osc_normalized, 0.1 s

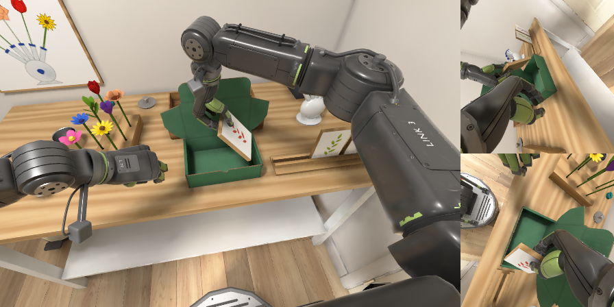R 523 -89 993, -12 -62 -78, 28 73 -62, 7, tips 15 34 124, 24 55 126, 6 56 125, -10 43 56, -22 42 51. L 418 118 950, 43 6 -90, -14 99 0, 10, tips 15 -34 125, 24 -60 126, 6 -59 125, -10 -40 66, -21 -39 60. Base. Camera 99 -14 1386, 63 -13 -77, -20 -98 0

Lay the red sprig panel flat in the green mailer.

[0.029, 0.031, -0.033, -0.030, 0.039, 0.097, 1.00, 0.000, 0.000, 0.000, 0.000, 0.000, 0.000, 0.000, 0.000, 0.000, 0.000, 0.000, 0.000, 0.000, 0.000, 0.000, 0.000, 0.000, 0.000, 0.000, 0.000, 0.000, 0.78, 0.000, 0.000, 0.000, 0.000, 0.000, 0.000, 0.000, 0.000, 0.000, 0.000, 0.000, 0.000, 0.000, 0.000, 0.000, 0.000, 0.000, 0.000]
